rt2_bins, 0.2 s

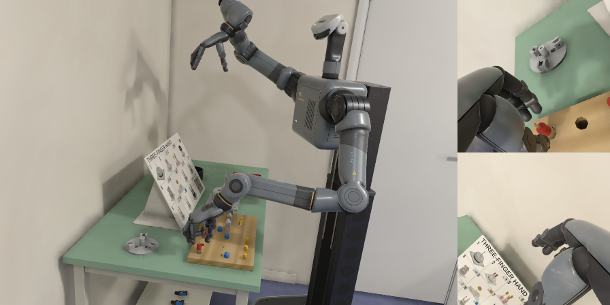R 500 -72 587, 0 0 -100, 100 0 0, 96, tips 17 -13 122, 29 106 123, 6 107 125, -18 107 121. L 543 274 72, 0 0 -100, -100 4 0, 29, tips 16 -24 124, 26 -69 125, 6 -70 125, -13 -40 66. Base. Camera 692 1313 679, -20 -94 -29, -98 18 8

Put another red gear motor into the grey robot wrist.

0 128 128 128 128 128 128 0 128 128 128 128 128 128 128 128 128 128 128 128 128 128 116 128 128 128 178 128 128 128 128 128 128 128 128 128 128 128 128 128 128 128
